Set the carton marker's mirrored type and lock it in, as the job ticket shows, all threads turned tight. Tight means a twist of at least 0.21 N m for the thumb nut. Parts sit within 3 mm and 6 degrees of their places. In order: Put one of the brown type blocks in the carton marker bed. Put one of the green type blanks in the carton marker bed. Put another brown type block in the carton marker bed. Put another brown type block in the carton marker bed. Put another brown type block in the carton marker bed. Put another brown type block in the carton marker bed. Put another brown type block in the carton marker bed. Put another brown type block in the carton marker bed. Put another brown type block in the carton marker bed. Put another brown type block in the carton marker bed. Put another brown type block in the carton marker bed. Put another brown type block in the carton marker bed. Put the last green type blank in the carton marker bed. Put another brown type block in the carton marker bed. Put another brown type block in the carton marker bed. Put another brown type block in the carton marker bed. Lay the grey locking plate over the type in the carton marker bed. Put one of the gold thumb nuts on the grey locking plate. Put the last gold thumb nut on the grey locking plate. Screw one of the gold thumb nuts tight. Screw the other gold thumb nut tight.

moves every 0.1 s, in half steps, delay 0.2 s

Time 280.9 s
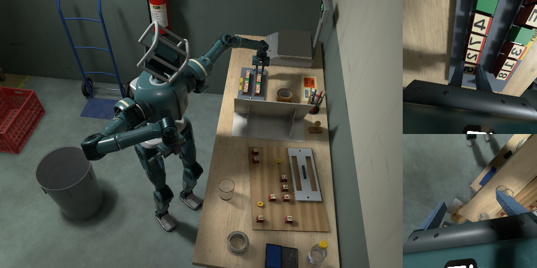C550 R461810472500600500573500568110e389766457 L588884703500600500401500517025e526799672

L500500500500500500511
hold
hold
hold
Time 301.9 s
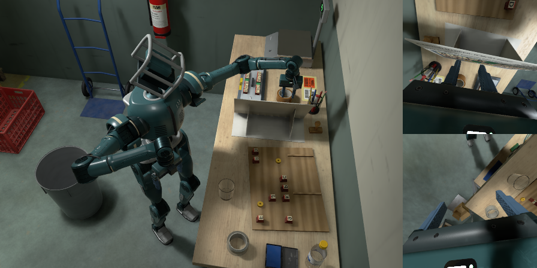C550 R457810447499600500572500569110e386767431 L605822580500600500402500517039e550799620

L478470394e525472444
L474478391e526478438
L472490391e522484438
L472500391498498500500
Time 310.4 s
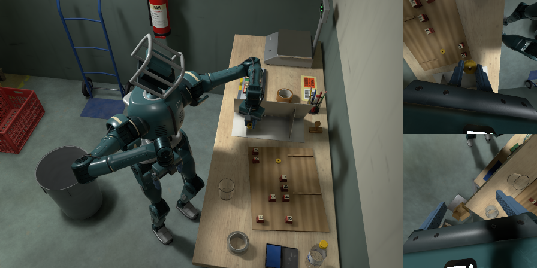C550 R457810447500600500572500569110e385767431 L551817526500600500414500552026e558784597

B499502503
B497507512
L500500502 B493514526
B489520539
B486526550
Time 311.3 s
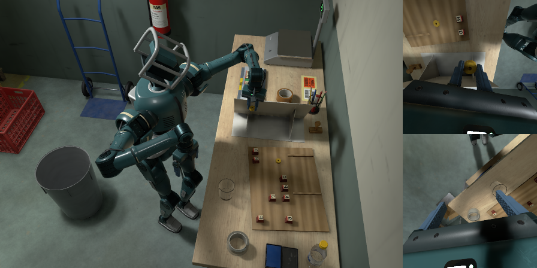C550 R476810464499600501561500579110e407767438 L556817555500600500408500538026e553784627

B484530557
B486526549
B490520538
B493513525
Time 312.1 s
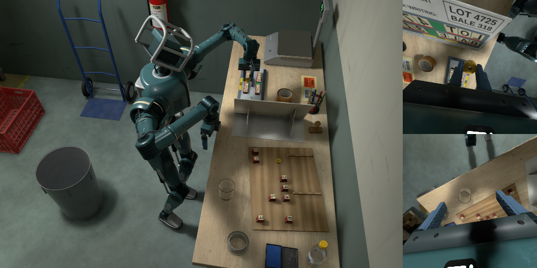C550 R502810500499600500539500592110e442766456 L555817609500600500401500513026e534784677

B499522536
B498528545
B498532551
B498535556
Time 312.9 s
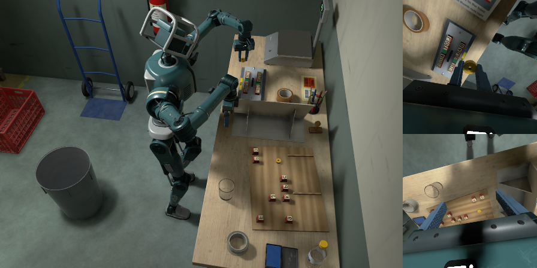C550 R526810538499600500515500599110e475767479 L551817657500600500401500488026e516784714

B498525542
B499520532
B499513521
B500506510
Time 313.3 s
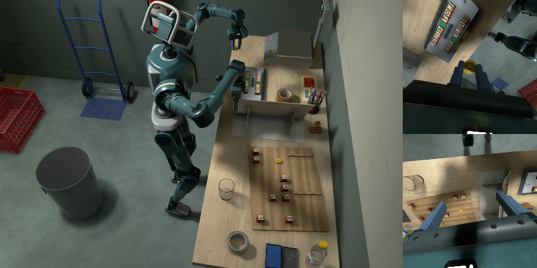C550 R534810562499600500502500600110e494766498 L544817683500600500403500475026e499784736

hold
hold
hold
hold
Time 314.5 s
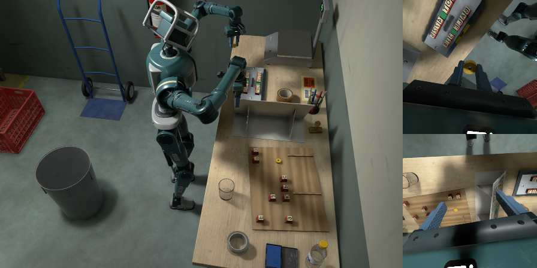C550 R536810566499600500499500600110e498767503 L542817688500600500404500472026e495784742

E383520
E415514
hold
hold
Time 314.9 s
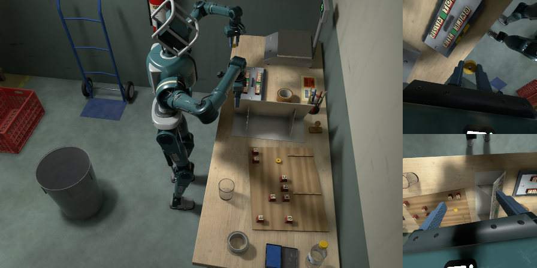C550 R536810566499600500499500600110e498767503 L542817688500600500404500472026e495784742

hold
hold
hold
hold
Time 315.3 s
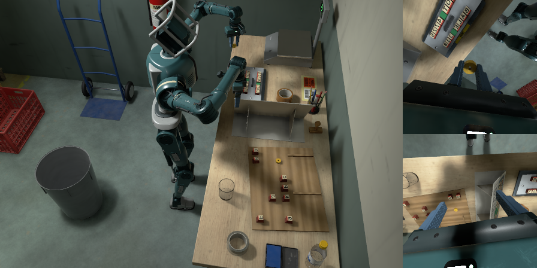C550 R536810566499600500499500600110e498767503 L542817688500600500404500472026e495784742

hold
R510510493500500500460 L487494509500502500500
R521524485500502500460 L469490522500504500500
R538542474500504500460 L450482535500508500500
R552556467500506500460 L439476544500510500500
R562566460500506500460 L446476539500508500500
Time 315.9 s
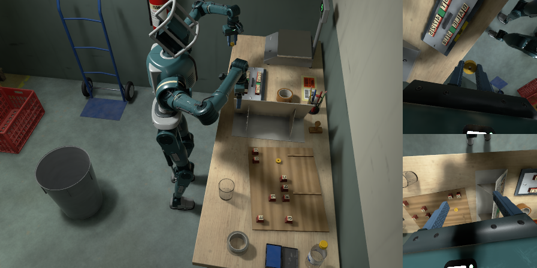C550 R538812565499600500499500600098e499768502 L539816690500600500404500474026e492785743

R566570458500506498460 L462482528500506502500
R567572456500506498500e512526497 L481494513
R567574454e516522503 L494502504
R567572456500504500500
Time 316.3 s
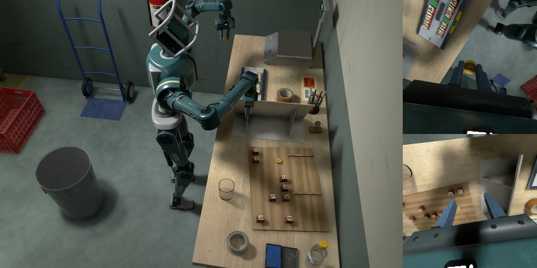C550 R551827556499600500504500600058e501775501 L528811698500600499402500480026e482787748

R568572458500506498500 L500502500
R568572458500508498500
R567572456500506498500
R567572456498506498500
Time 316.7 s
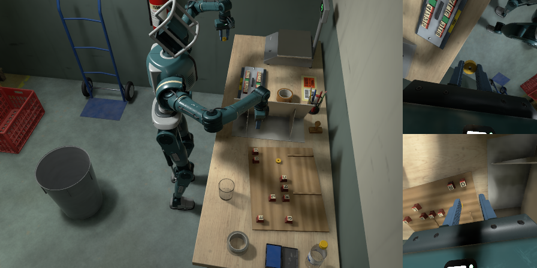C550 R564840548499600500507500600040e505780502 L527812698500600500402500480026e481787748

R567570456498506498500
R570570458500506498500
R570570458500506498500
R566566460500506500500
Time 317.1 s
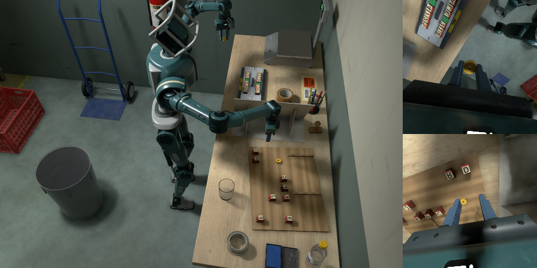C550 R579858537499600500513501599040e512787506 L527812698500600500402500480026e481787748

R560560464
R546546473500504498500
R531530482
R516516493
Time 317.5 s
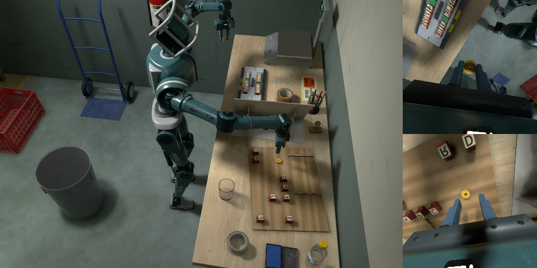C550 R591870530498600500516501599040e521796515 L527812698500600500402500480026e481787748

R508508498
R502504502
hold
hold
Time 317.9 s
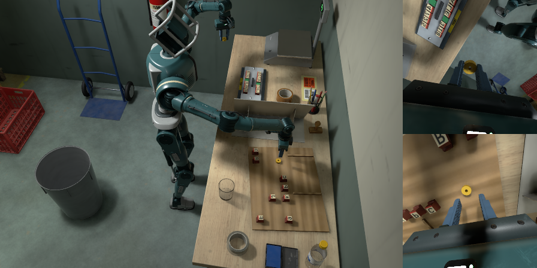C550 R595875527499600499517501599040e524800518 L527812698500600500402500480026e481787748

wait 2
R498512494
R495528490
R495544486
R495552488
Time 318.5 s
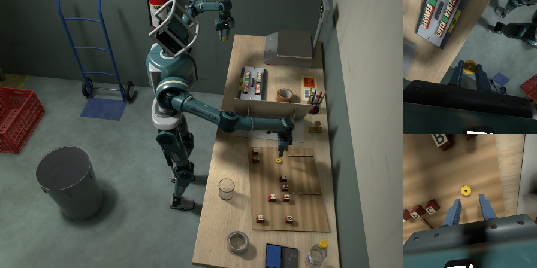C550 R595875527500600499517501599040e524800518 L527812698500600500402500480026e481787748

R498550492
R498544498
R500534500
R500524500
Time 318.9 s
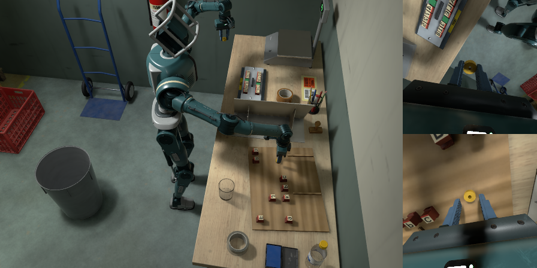C550 R594885525499600500517501599040e524806519 L527812698500600500402500480026e481787748

R500512500
hold
hold
R500500500500500500460
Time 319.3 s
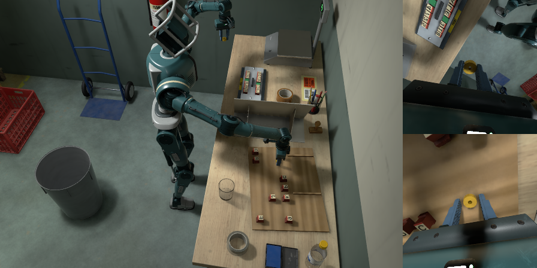C550 R594891525500600499517501599040e524809521 L527812698500600500402500480026e481787748

hold
hold
hold
hold
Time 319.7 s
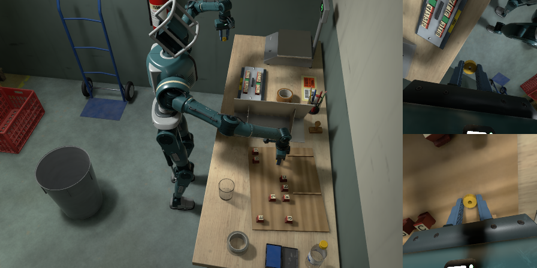C550 R594891525500600500517501599028e524809521 L527812698500600500402500480026e481787748

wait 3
R500484500e502484498
R500466500
R500438500
R498420500
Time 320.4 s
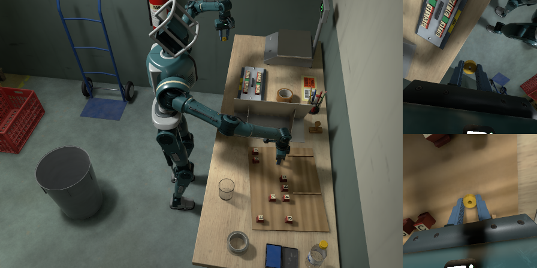C550 R594890525499600500517501599027e524808520 L527812698500600500402500480026e481787748

R498404506
R497400514
R494398526
R488404539500500500500
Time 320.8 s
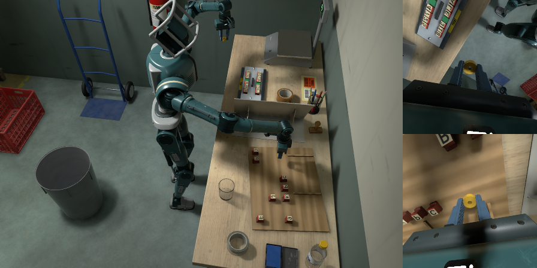C550 R594874525500600500517500599027e522799517 L527812698500600500402500480026e481788748

R487404545
R485406545e490450501
R487408545e494450508
R487406547
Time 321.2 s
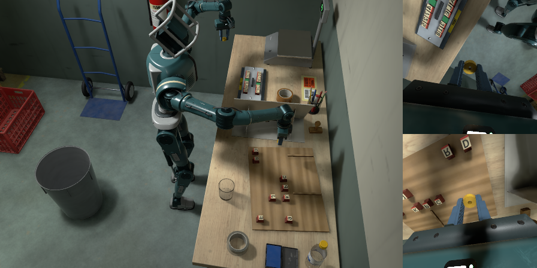C550 R592856531500600499517501599027e520789514 L527812698500600500402499480026e481788748

R487406547
R487408547
R487410545
R488418539
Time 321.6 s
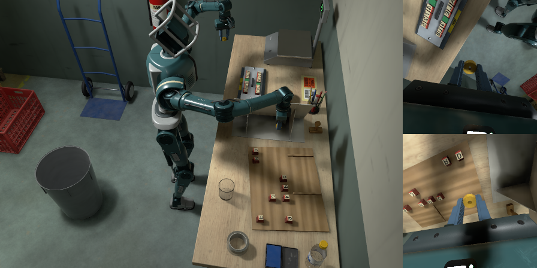C550 R589837541500600499517500599027e519779516 L527812698500600500402500480026e481787748

R492438529
R495458520
R497480510
R498494504
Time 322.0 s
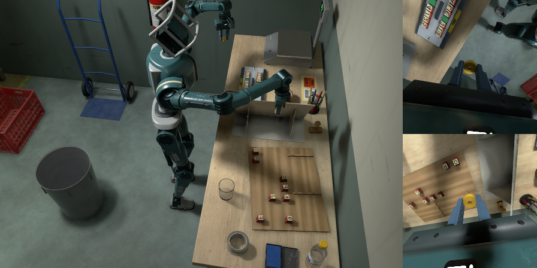C550 R587817550500600499517501599027e519772520 L527812698500600500402500480026e481787748

hold
hold
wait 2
R500502498
hold
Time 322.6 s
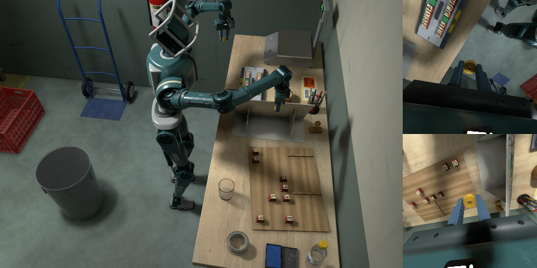C550 R586815551500600500517500599027e519771521 L527812698500600500402500480026e481787748

R500500498
hold
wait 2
B500503499
B499508497
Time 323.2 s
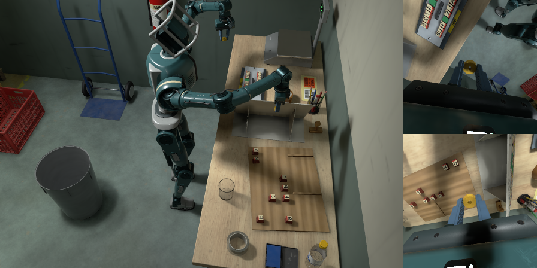C550 R586815551500600500517500599027e519771521 L527812698500600500402500480026e481787748

B499512496
B499516495
B498520493
B498524492
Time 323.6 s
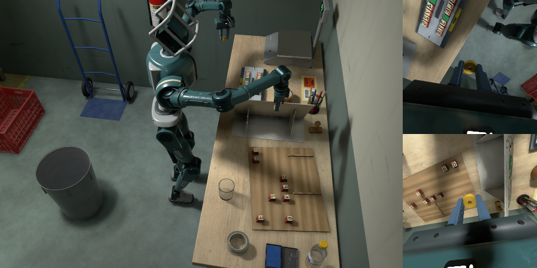C550 R585815553500600500518500598027e518771523 L528812701500600500402500481026e482787751

B498527491
B498529490
B497532489
B497534489
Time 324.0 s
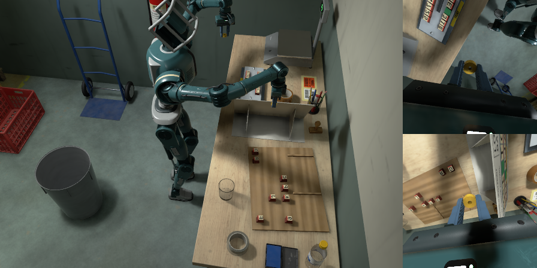C550 R583815560500600500520500598027e515771531 L529812709500600500401500483026e484787760

B497537488
B497538487
B497539487
B497540487
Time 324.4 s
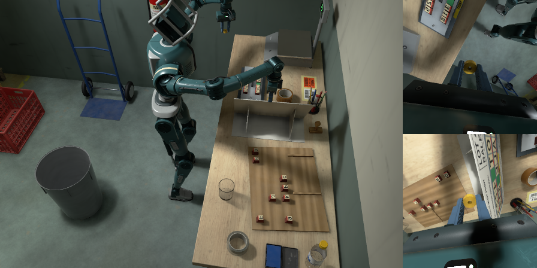C550 R580815570500600500523500597027e511771543 L530812721500600500401500486026e487787772

B497541486
B497540486
B497539487
B497538488
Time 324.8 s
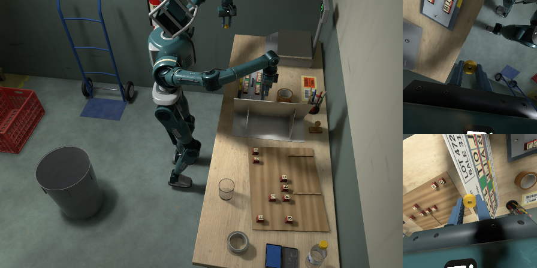C550 R577815580500600500527500596027e506771557 L533812732500600500401500490026e492787787

B497537488
B498535488
B498532489
B498529490
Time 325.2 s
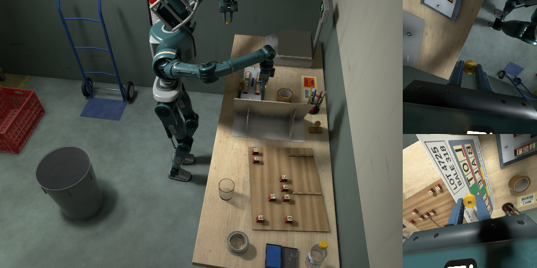C550 R574815593500600500531500595027e503771571 L536812747500600500400500494026e497787801

B497526491
B498523493
B498520494
B499516495
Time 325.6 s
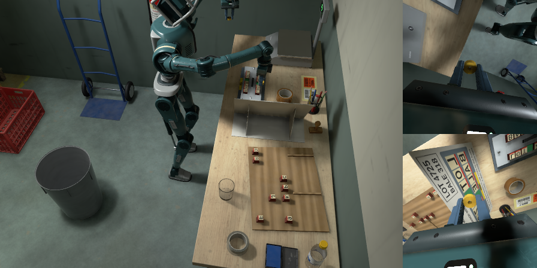C550 R572815601500600500533500594027e500771582 L538812756499600500400499497026e501787812

B499511496
B500508497
hold
hold
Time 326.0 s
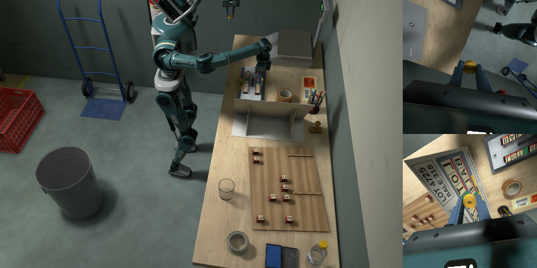C550 R571815605500600499535501594027e499771588 L540812761499600500400499498026e503787818

hold
hold
hold
hold
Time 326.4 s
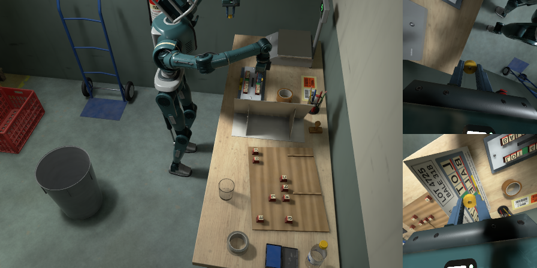C550 R571815606500600500535500594027e499771589 L540812761500600500400499498026e504787819

R499514511500494500500 L508510492
R498532523500488500500 L516524482500498500500
R498558540500480500500 L529544468
R499576554500474500500 L541558457500496500500
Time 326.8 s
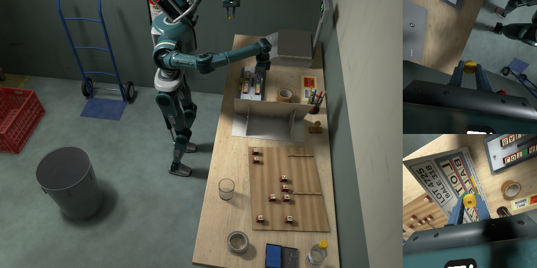C550 R571817607500600500532501595027e499771589 L541813760500600500400500498026e504788819

R497590563500468500500 L547568449500496500500
R496594567500466500500 L550574446500494498500
R496594567500466500500 L550576444
R496594567502466500500e527532518 L552576444498496499500
